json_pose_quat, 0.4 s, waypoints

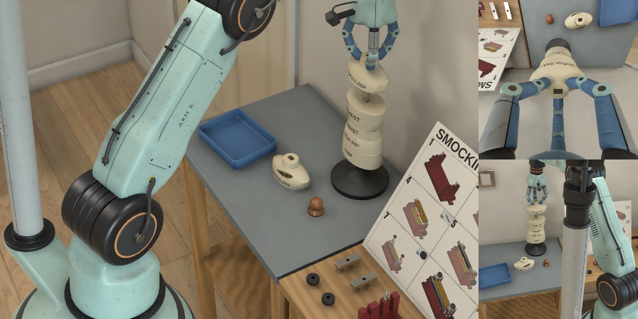R 588 52 328, 1 0 -100, 66 75 0, 30, tips 0 -23 146, 20 12 145, -19 11 146. Base. Camera -376 -808 1206, 44 60 -67, 78 -62 -4
{"arm": {"position": [0.588, 0.052, 0.328], "rotation": [0.003, 0.355, 0.935, 0.001], "gripper": 0.030, "thumb": [0.000, -0.023, 0.146], "index": [0.020, 0.012, 0.145], "middle": [-0.019, 0.011, 0.146]}, "base": [0.000, 0.000, 0.000]}

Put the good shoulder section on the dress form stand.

{"arm": {"position": [0.588, 0.052, 0.321], "gripper": 0.015, "thumb": [0.000, -0.009, 0.140], "index": [0.003, 0.002, 0.136], "middle": [-0.003, 0.001, 0.137]}}
